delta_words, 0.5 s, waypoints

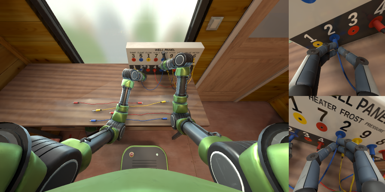R 145 468 612, 0 54 84, 89 -38 25, 1, tips 0 -9 146, 12 9 147, -12 8 148. L -26 572 612, 0 54 84, 89 38 -24, 2, tips 0 11 146, 12 -8 147, -12 -8 147. Base. Head 0 56. Camera 638, 0 83 55, 100 0 0

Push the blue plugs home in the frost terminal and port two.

R left 2 up 3 away 16 tipaway 0 close 1t500525486i500479490m500479490 L right 6 up 2 away 16 close 2t500480491i500515493m500515493 B500500500
